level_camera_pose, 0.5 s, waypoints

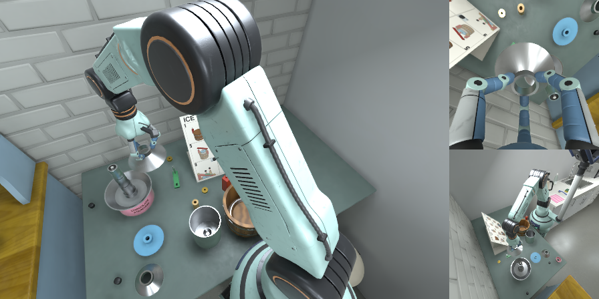R -267 500 423, 1 100 0, -86 1 -51, 40, tips 0 -26 145, 25 14 146, -25 15 146. Base. Camera 804, 0 77 64, 100 0 0
R433625356501600500414501449040t500500500i500500500m500500500 B500500500

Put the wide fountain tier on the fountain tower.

R407621348500600499414500449025t500530483i459479471m539477471 B500501499
